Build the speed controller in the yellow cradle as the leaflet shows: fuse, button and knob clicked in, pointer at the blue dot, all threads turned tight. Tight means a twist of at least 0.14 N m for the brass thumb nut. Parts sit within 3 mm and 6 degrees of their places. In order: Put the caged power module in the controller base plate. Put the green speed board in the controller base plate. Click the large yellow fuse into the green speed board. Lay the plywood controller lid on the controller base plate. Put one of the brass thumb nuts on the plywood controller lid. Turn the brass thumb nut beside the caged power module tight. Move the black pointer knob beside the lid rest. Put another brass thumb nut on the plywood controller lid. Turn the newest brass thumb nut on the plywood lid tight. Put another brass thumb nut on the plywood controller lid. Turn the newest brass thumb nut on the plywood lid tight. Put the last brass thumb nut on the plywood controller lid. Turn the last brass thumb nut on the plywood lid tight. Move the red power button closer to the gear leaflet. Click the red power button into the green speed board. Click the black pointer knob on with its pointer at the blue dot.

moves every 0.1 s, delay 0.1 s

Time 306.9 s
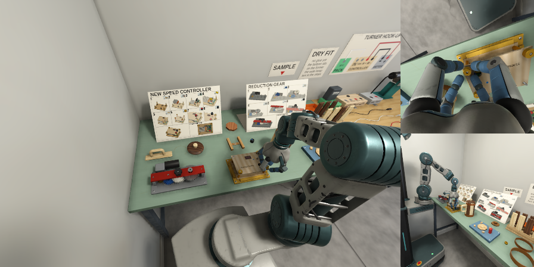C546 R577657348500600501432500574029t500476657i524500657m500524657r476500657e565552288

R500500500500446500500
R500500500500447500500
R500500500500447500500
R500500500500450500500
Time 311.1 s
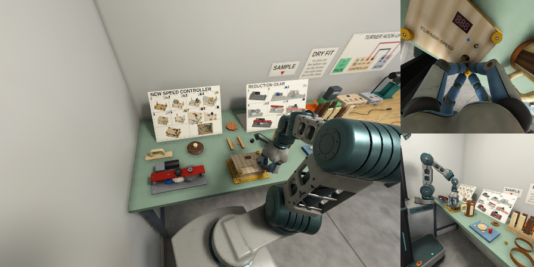C546 R577657348500600500600500493015t500483657i517500657m500517657r483500657e563552290

R500500500500553500500
R500500500501554500500
R500500500500554500500e497500500
R500500500500553500500
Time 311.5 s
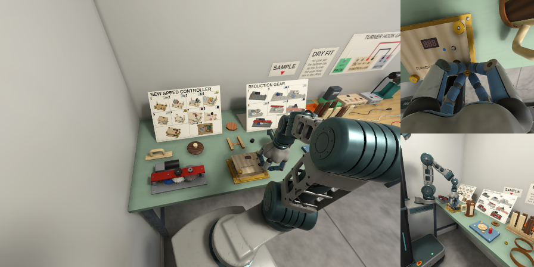C546 R577657348500600500566500425015t500483657i517500657m500517657r483500657e560552290

R500500500500550500500
R500500500500532500500
R500500500500512500500
hold
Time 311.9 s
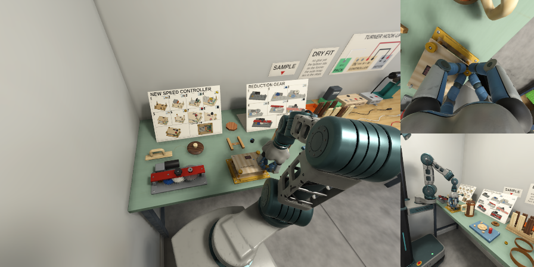C546 R577657348500600500505500400015t500483657i517500657m500517657r483500657e559552291

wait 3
Rt500504498i493500497m500494497r507500497
Rt500501500i499500500m500499500r501500500
Rt500498500i502500500m500502500r498500500
Rt500496500i504500500m500504500r496500500
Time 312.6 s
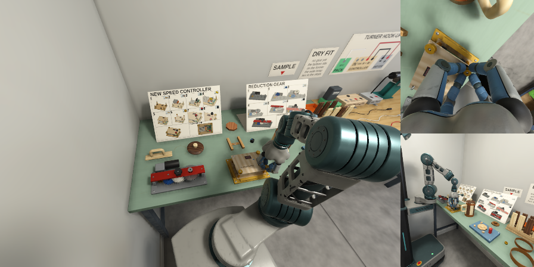C546 R577657348500600500504500400016t500483657i518500658m500518657r482500658e559552291

Rt500494500i505500500m500506500r494500500
Ri505500500r494500500
Rm500503500r494500500
Rm500501500
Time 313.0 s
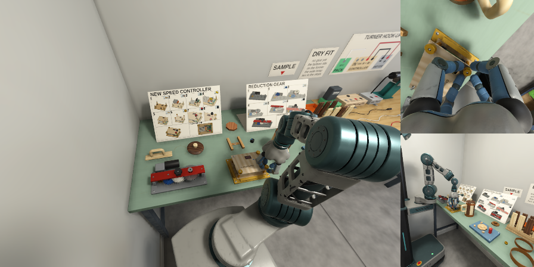C546 R577657348500600500504500400028t500477657i523500657m500524657r477500657e559552291

R500499500500490500500
R500499500500469500500t500499500r501500500
R500499500500453500500
R500499500500447500500
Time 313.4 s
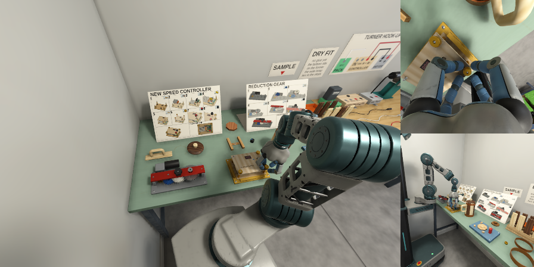C546 R577657348500600500533500406029t500476657i524500657m500524657r475500657e559552291

R500499500500446500500
R500500500500446500500e508499498
R500501500500446500500
R500500500500446500500
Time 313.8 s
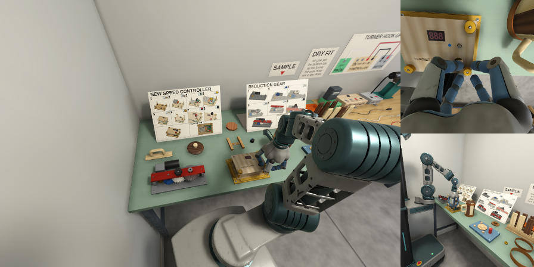C546 R577657348500600500590500457029t500476657i524500657m500524657r476500657e562552290

R500500500500446500500
R500500500500446500500
R500500500500445500500
R500500500500446500500
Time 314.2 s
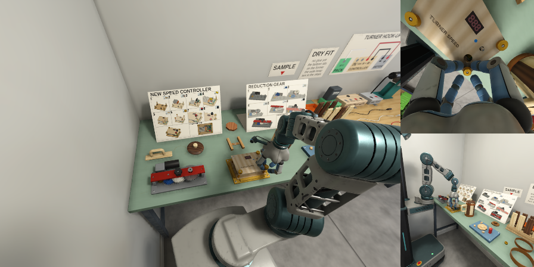C546 R577657348500600500594500535029t500476657i524500657m500524657r476500657e563552290

R500500500500446500500
R500500500500446500500
R500499500500446500500
R500499500500446500500
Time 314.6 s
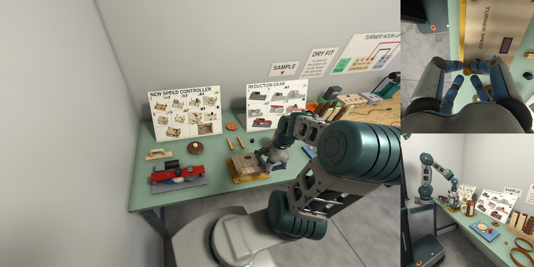C546 R577657348500600500541500591029t500476657i524500657m500524657r476500657e564552289

R500500500499446500500
R500501500499446500500
R500500500500446500500
R500499500500446500500
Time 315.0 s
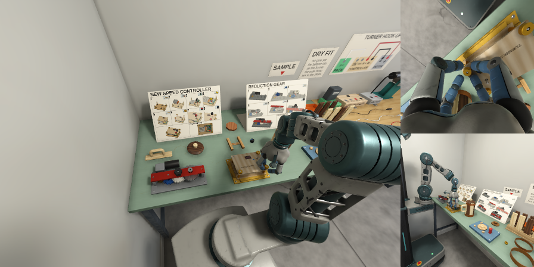C546 R577657348500600500463500593029t500476657i524500657m500524657r476500657e565552289

R500500500500446500500
R499501500500446500500
R500500500500446500500
R500499500500446500500
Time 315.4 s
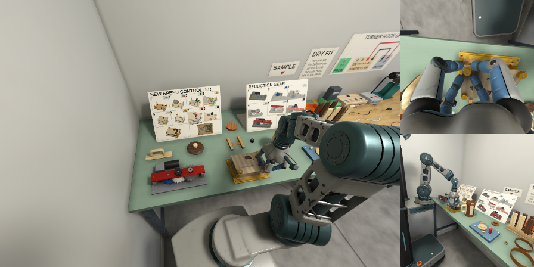C546 R577657348500600500408500539029t500476657i524500657m500524657r476500657e565552289

R500500500500445500500
R500500500500445500500e504502497
R500500500500456500500
R500500499500477500500
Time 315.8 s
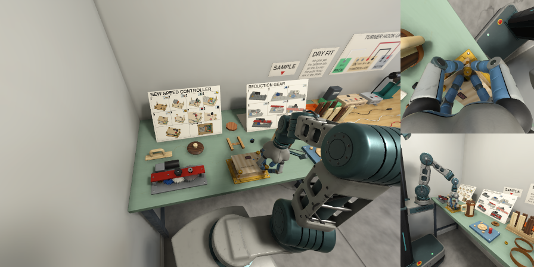C546 R577657348500600499407500462029t500476657i524500657m500524657r476500657e566553288

hold
hold
hold
Rt500505500i495500500m500496500r504500500
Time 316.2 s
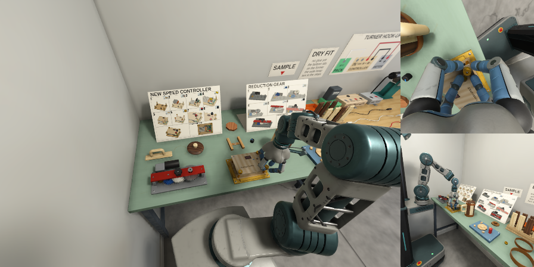C546 R577657348500600500413500451029t500476657i524500657m500524657r476500657e567553289

hold
Rt500505500i495500500m500496500r505500500
Rt500505500i495500500m500496500r505500500
Rt500505500i495500500m500496500r505500500
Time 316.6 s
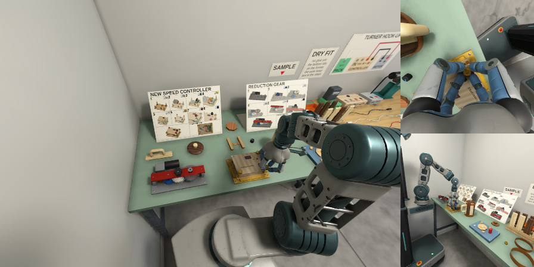C546 R577657348500600500413500452020t500481657i519500657m500520657r480500657e567553288

Rt500501500i495500500m500496500r505500500
Rt500502499i497500499m500498499r502500499
Rt500505497i493500496m500494497r506500496
Rt500508496i489500494m500490495r511500494
Rt500509496i487500493m500488494r513500494
R499500500501510500500r512500494
R499500500501531500500
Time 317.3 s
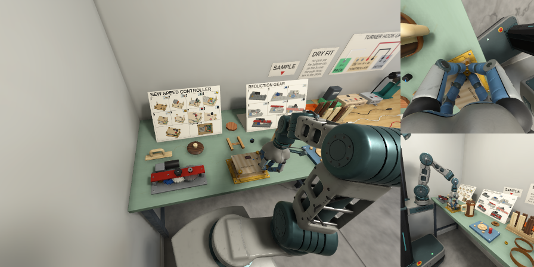C546 R577657348500600500413500452015t500483657i517500658m500518657r483500657e567553288

R499500500500547500500
R500500500499553500500
R500500500500554500500
R500500500500554500500
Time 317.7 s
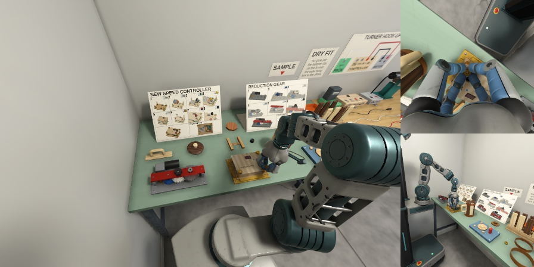C546 R577657348500600500400500508015t500483657i517500657m500517657r483500657e566553288

R500500500500554500500
R500501501500554500500
R500500501500554500500
R500500500500554500500e501500500
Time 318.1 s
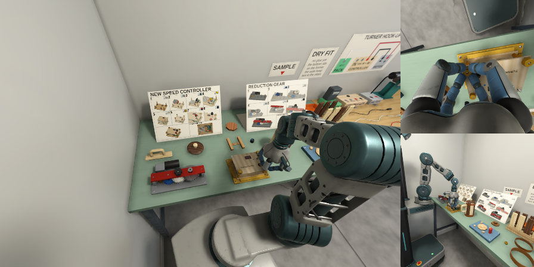C546 R577657348500600500436500577015t500484657i517500657m500517657r483500657e565552289

R500500500500554500500
R500500500500554500500
R500500501500555500500
R500500500500555500500
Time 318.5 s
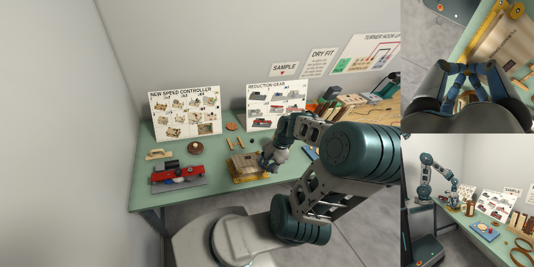C546 R577657348501600500510500600015t500484657i517500657m500517657r483500657e565552289

R500500500501554500500
R500500500500554500500
R500500500500554500500e500500500
R500500500500554500500
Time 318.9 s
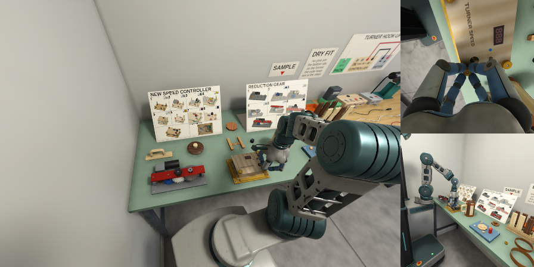C546 R577657348500600500578500562015t500484657i517500657m500517657r483500657e564552290

R500500500501554500500
R500500500500554500500
R500500500500554500500
R500500500500554500500
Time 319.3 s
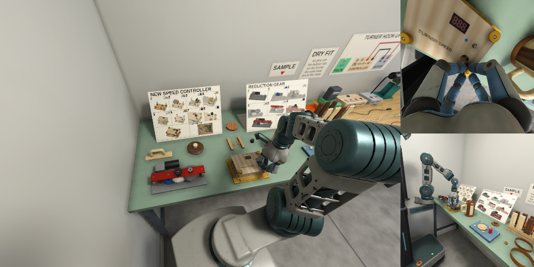C546 R577657348500600500599500488015t500484657i517500657m500517657r483500657e563552290

R500500500500554500500
R500500500500554500500e497500500
R500500500500554500500
R500500500500554499500
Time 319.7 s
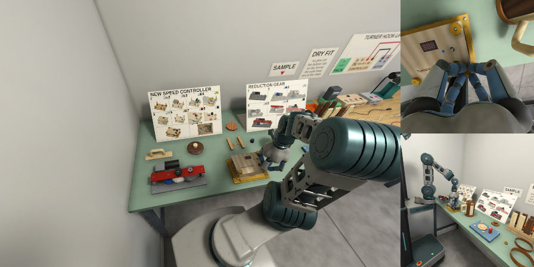C546 R577657348500600500561500421015t500484657i517500657m500518657r483500657e561552290

R500500500500544499500
R500500500500523500500
R500500500500507500500
hold
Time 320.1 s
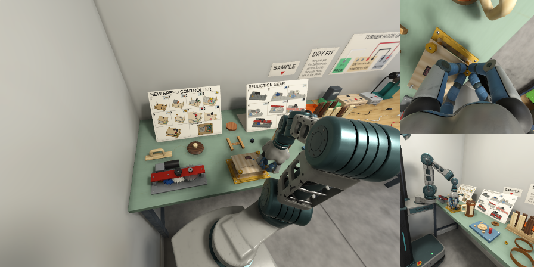C546 R577657348500600500506500400015t500484657i517500657m500517657r483500657e559552291

hold
Rt500504498i493500497m500494497r506500497
Rt500501500i499500500m500499500r501500500
Rt500498500i502500500m500502500r498500500
Rt500496500i504500500m500504500r496500500
Rt500493499i506500499m500506499r494500499
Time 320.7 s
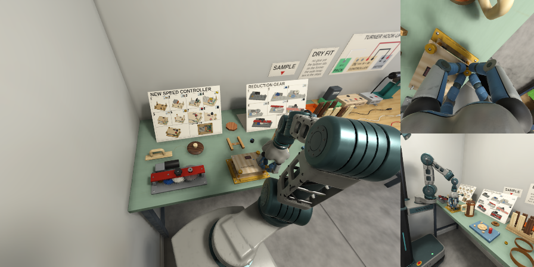C546 R577657348500600500505500400017t500482658i518500658m500519658r481500658e559552291

Rt500494500i506500500m500506500r494500500
Ri504500500m500503500r497500500
hold
R500500500500490500500
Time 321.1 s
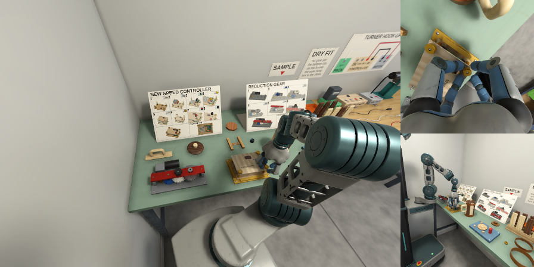C546 R577657348500600500505500400030t500476657i524500658m500525657r476500657e559552291

R500499500500469500500
R500499500500452500500e508500496
R500499500500445500500
R500499499500445500500
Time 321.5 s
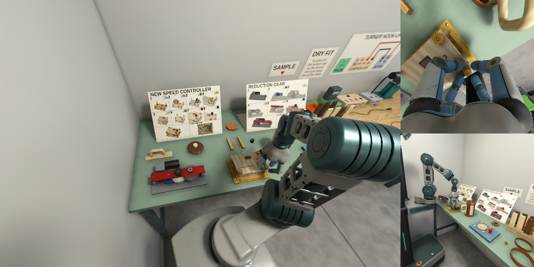C546 R577657348500600500543500410030t500476657i524500658m500525657r476500657e560552290

R499500500500445500500
R499500500500445501500
R500500500500445501500
R500500500500445500500
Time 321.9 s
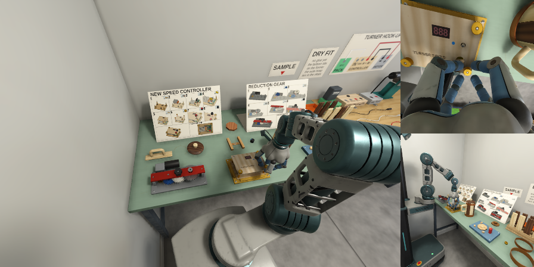C546 R577657348500600500595500469030t500476657i524500658m500525657r476500657e562552289

R500500500500445500500
R500500500500445500500
R501500500500445500500
R500500500500445500500
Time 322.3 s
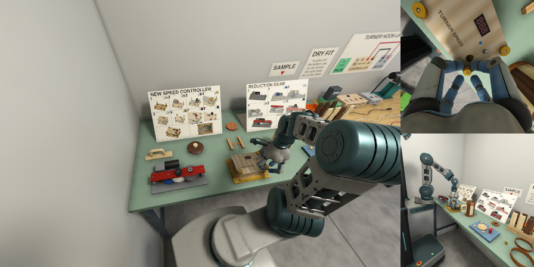C546 R577657348500600500588500548030t500476657i524500658m500525657r476500657e563552289

R500500500500445500500
R500500500500445500500
R500500500500445499500
R500500500500445499500e505501499
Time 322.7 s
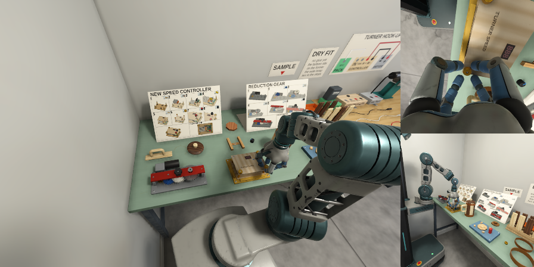C546 R577657348500600500526500597030t500476657i524500658m500525657r476500657e564552289

R500500500500445500500
R500500500500445500500
R499500501500445500500
R499499501500445500500
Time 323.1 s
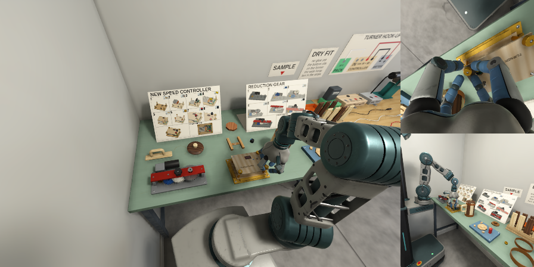C546 R577657348500600500448500585030t500476657i524500658m500525657r476500657e566552289

R500499499500445500500
R500500499500445500500
R500500500500445499500
R500500500500446499500
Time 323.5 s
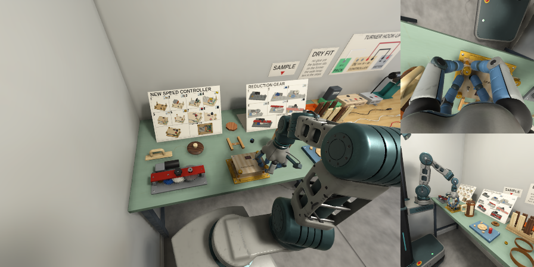C546 R577657348500600500402500521030t500476657i524500658m500525657r476500657e566552288

R500500500500446500500
R500500500500455500500
R500500500500476500500
R500500500
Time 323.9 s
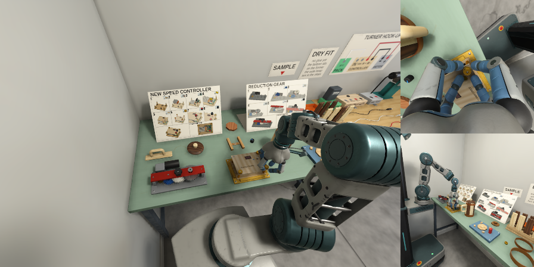C546 R577657348500600500414500449030t500476657i524500658m500525657r476500657e566553288

hold
hold
Rt500505500i495500500m500496500r504500500
hold
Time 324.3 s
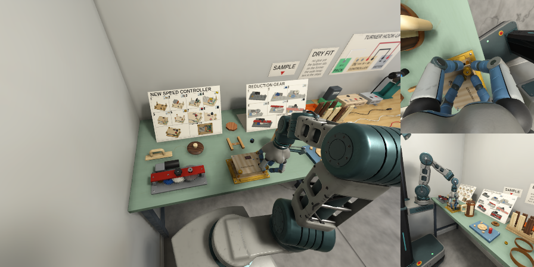C546 R577657348500600500417500444030t500476657i524500658m500524657r476500657e566553288

Rt500505500i495500500m500496500r504500500
Rt500505500i495500500m500496500r504500500
Rt500505500i495500500m500496500r504500500
Rt500501500i495500500m500496500r504500500
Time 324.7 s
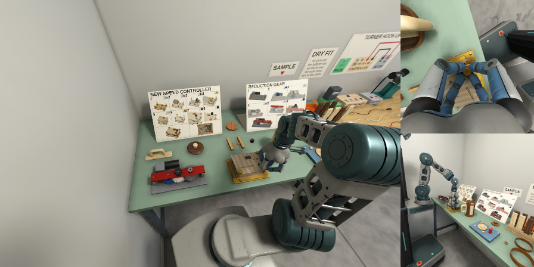C546 R577657348500600500417500444019t500482658i519500658m500520657r481500657e566553288

Ri500500499m500496500r504500500
Rt500504499i495500498m500497499r503500499
Rt500507497i490500495m500493496r507500496
Rt500509496i487500494m500491495r509500495
R500500500500510500500t500507497i490500495m500492496r507500496
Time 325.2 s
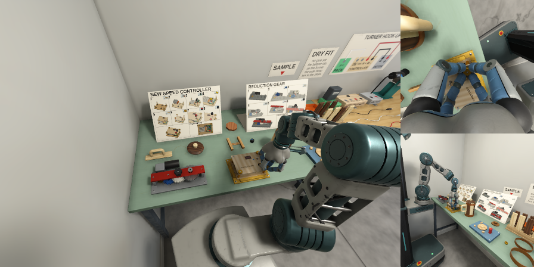C546 R577657348500600500417500444015t500483658i517500658m500518657r483500657e566553288

R500500500500531500500
R499501500500548500500i490500495r508500496
R499501500500554500500t500507497i489500495m500491496r509500496e501501500
R500501500500555500500t500508496i488500494m500490495r510500495
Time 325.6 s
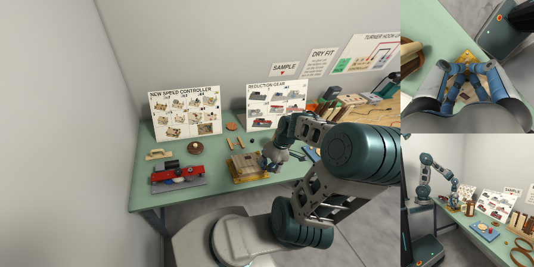C546 R577657348500600500401500490015t500483658i517500658m500517657r483500657e566552288

R500501500500555500500t500509496i487500494m500489495
R500501500500555500500r511500495
R500500500500555500500
R500500500500555500500
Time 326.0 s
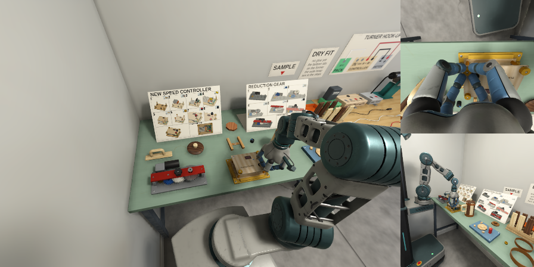C546 R577657348501600500424500565014t500484658i517500658m500517657r483500657e566552288

R500501501500555500500
R500501501500555500500e501500501
R500500501500555501500
R500500500501555501500
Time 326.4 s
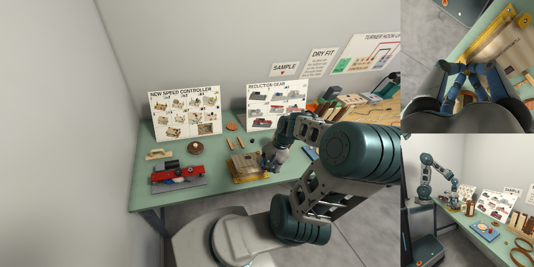C546 R577657348501600500494500600014t500484658i517500658m500517657r483500657e565552289

R500501500500556500500
R500501500500556500500
R500500500500555500500
R500500500500555500500
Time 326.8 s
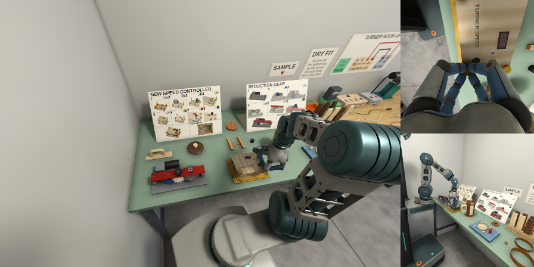C546 R577657348500600500569500573014t500484658i517500658m500517657r483500657e564552289

R500501500500555500500e500500501
R500501500500555500500
R500500500500555500500
R500500500500555500500
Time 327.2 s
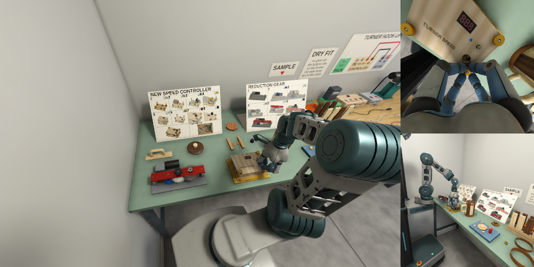C546 R577657348500600500600500501014t500484658i517500658m500517657r483500657e564552290

R500500500500555500500
R500500500500555500500
R500501500500555499500e497500500
R500500500500555499500
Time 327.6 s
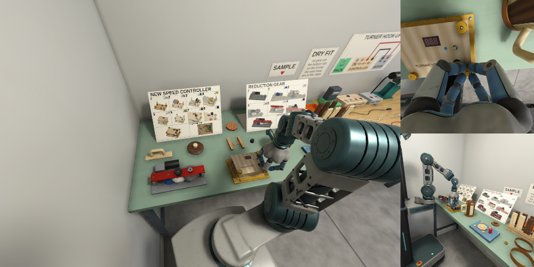C546 R577657348500600500569500428014t500484658i517500658m500517657r483500657e561552290

R500500500501555500500
R500501500500545500500
R500500500500524500500
hold
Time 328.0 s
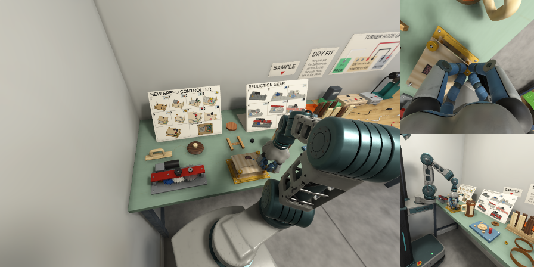C546 R577657348500600500507500400015t500484658i517500658m500517657r483500657e559552291

hold
Rt500507497i490499495m500490495r508499496
Rt500503498i496500498m500496498r503500498
Rt500499500i501500500m500501500r499500500
Rt500497500i503500500m500503500r497500500
Rt500495500i505500500m500505500r495500500
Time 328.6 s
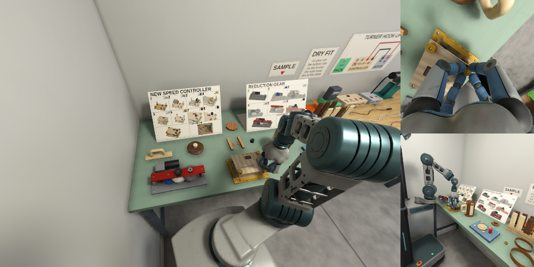C546 R577657348500600500506500400017t500482658i518500658m500519658r482500657e559552291

Rt500492500i507500500m500507500r492500500
Rt500495500i505500500m500504500r496500501
hold
R500500500500498500500i500500499
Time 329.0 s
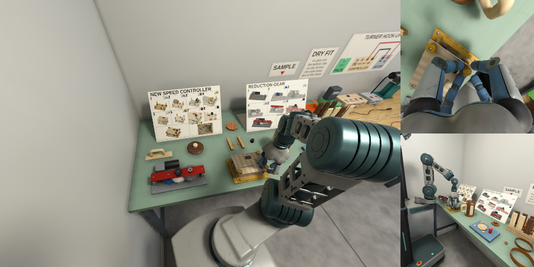C546 R577657348500600500505500400030t500476658i524500658m500525658r476500658e559552291

R500500500500481500500
R500499500500462500500
R500499500500451500500
R500499500500449500500
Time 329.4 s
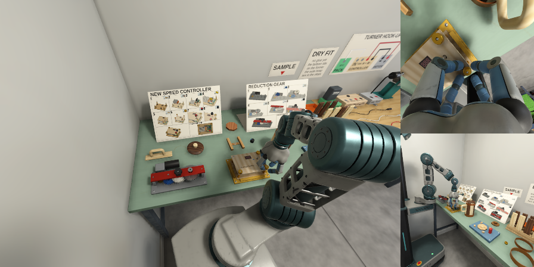C546 R577657348500600500541500409030t500476658i524500657m500525658r476500658e560552290

R500500500500449500500e508500498
R500501500500451500500
R500501500500467500500
R500503500500487500500
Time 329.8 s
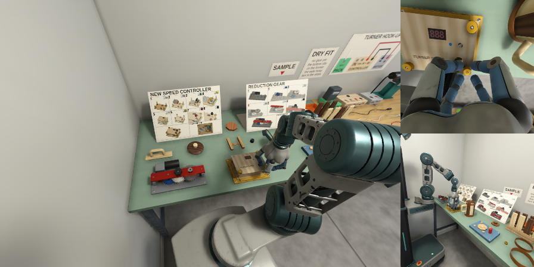C546 R577657348500600500591500458030t500476658i524500657m500525658r476500658e562552290

hold
hold
Rt500505500i496500500m500495500r506500499
R500502500
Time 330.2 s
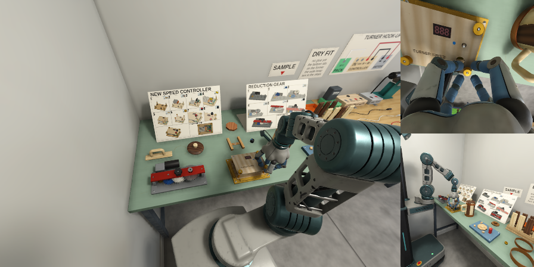C546 R577657348500600500593500463029t500476657i524500657m500524658r476500658e563552290

Rt500505500m500495500r506500500
Rt500505500i496500500m500495500r505500500
Rt500505500i496500500m500497500r499500500
Rt500505500i496500500m500500499r499500499
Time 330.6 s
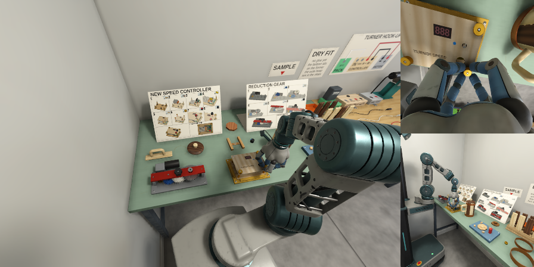C546 R577657348500600500593500463018t500482657i519500657m500520658r481500658e563552290

Rt500501500i496500500m500500499
Rt500502499i497500499m500494498r505500499
Rt500507496i489500494m500485493r513500494
Rt500513493i482500490m500478489r521500490
Rt500515492i479500488m500476487r523500488
Rr522500487
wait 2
